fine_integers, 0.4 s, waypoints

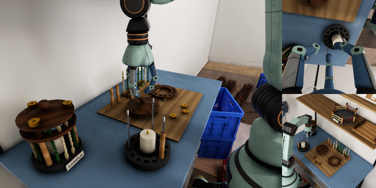R 354 133 1011, -3 -1 -100, -93 37 2, 27, tips 0 -22 146, 19 11 147, -19 11 146. Base. Camera 103 558 1258, 44 -77 -47, -87 -50 0
35444,13273,101111,17499,-25770,-146,2743,0,-2160,14617,1871,1109,14653,-1876,1108,14640,0,0,0

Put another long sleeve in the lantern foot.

48008,6384,97526,16551,-26561,-112,2745,0,-2129,14624,1878,1123,14649,-1864,1104,14636,-2,4,1
